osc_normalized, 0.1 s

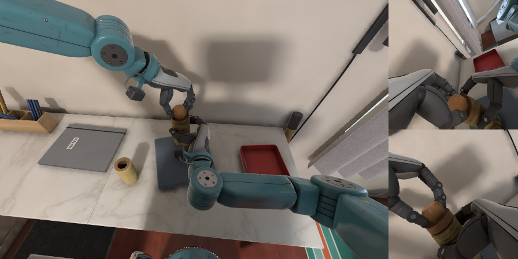R 484 76 204, 62 74 -26, 77 -64 0, 47, tips 15 15 124, 21 76 125, 4 78 125. L 484 78 267, 0 0 -100, -58 82 0, 28, tips 17 -25 124, 20 -69 125, 3 -66 124. Base. Head 5 50. Camera 155 7 582, 64 5 -77, 8 -100 0

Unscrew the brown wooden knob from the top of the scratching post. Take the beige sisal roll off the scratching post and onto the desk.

[0.000, 0.000, 0.000, 0.000, 0.000, 0.000, 0.32, 0.000, 0.000, 0.000, 0.000, 0.000, 0.000, 0.000, 0.000, 0.000, -0.005, -0.005, 0.002, 0.002, 0.003, 0.173, 0.74, -0.007, 0.031, 0.019, 0.001, -0.022, 0.014, -0.001, -0.011, 0.006, 0.000, 0.000, 0.000, 0.000, 0.000]
